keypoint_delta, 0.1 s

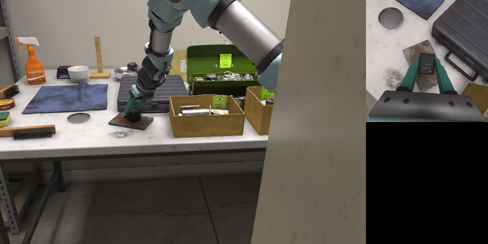R -175 438 1011, -41 80 44, 72 -1 69, 37. Camera 1288, 1 43 90, 100 -2 0

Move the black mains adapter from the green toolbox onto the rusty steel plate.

R500500499528499527474500475
